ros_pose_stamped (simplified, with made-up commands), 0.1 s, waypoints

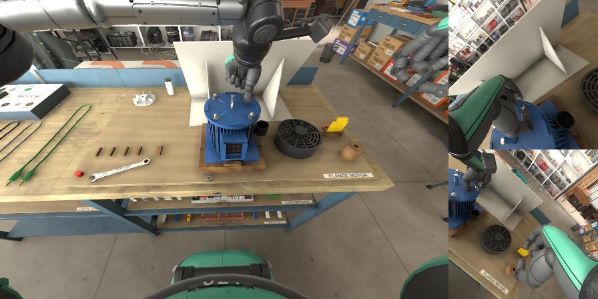R 378 -331 277, 0 0 -100, 98 17 0, 11, tips 17 29 106, 17 66 108, 6 43 74, -10 41 66, -21 39 60. L 516 -76 180, 1 -1 -100, -100 -1 -1, 13, tips 17 -27 107, 17 -66 108, 6 -43 74, -10 -40 66, -22 -39 59. Base. Head -2 43. Camera 144 -3 411, 63 -2 -78, -3 -100 0
right_pose: {position: {x: 0.3776, y: -0.3312, z: 0.2765}, orientation: {x: -0.643, y: -0.766, z: -0.003, w: 0.000}}
right_gripper: {position: 0.0105}
right_thumb: {thumb_x: 0.0174, thumb_y: 0.0288, thumb_z: 0.1063}
right_index: {index_x: 0.0175, index_y: 0.0656, index_z: 0.1080}
right_middle: {middle_x: 0.0061, middle_y: 0.0431, middle_z: 0.0741}
right_ring: {ring_x: -0.0097, ring_y: 0.0408, ring_z: 0.0657}
right_little: {little_x: -0.0211, little_y: 0.0390, little_z: 0.0597}
left_pose: {position: {x: 0.5159, y: -0.0757, z: 0.1799}, orientation: {x: -0.712, y: 0.702, z: -0.005, w: 0.001}}
left_gripper: {position: 0.0128}
left_thumb: {thumb_x: 0.0172, thumb_y: -0.0271, thumb_z: 0.1067}
left_index: {index_x: 0.0173, index_y: -0.0663, index_z: 0.1082}
left_middle: {middle_x: 0.0064, middle_y: -0.0434, middle_z: 0.0741}
left_ring: {ring_x: -0.0103, ring_y: -0.0400, ring_z: 0.0658}
left_little: {little_x: -0.0215, little_y: -0.0393, little_z: 0.0594}
base: {forward: 0.0000, left: 0.0000, turn_left: 0.000}
head: {pan: -0.034, tilt: 0.749}

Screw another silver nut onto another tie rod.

right_pose: {position: {x: 0.3777, y: -0.3308, z: 0.2764}, orientation: {x: -0.640, y: -0.768, z: 0.000, w: 0.000}}
right_gripper: {position: 0.0108}
right_thumb: {thumb_x: 0.0174, thumb_y: 0.0286, thumb_z: 0.1063}
right_index: {index_x: 0.0174, index_y: 0.0654, index_z: 0.1079}
right_middle: {middle_x: 0.0060, middle_y: 0.0435, middle_z: 0.0738}
right_ring: {ring_x: -0.0097, ring_y: 0.0407, ring_z: 0.0655}
right_little: {little_x: -0.0209, little_y: 0.0390, little_z: 0.0597}
left_pose: {position: {x: 0.5154, y: -0.0762, z: 0.1798}, orientation: {x: -0.903, y: 0.430, z: -0.002, w: -0.001}}
left_gripper: {position: 0.0129}
left_thumb: {thumb_x: 0.0170, thumb_y: -0.0264, thumb_z: 0.1070}
left_index: {index_x: 0.0172, index_y: -0.0662, index_z: 0.1081}
left_middle: {middle_x: 0.0064, middle_y: -0.0435, middle_z: 0.0743}
left_ring: {ring_x: -0.0095, ring_y: -0.0399, ring_z: 0.0663}
left_little: {little_x: -0.0211, little_y: -0.0394, little_z: 0.0601}
base: {forward: -0.0001, left: 0.0000, turn_left: 0.000}
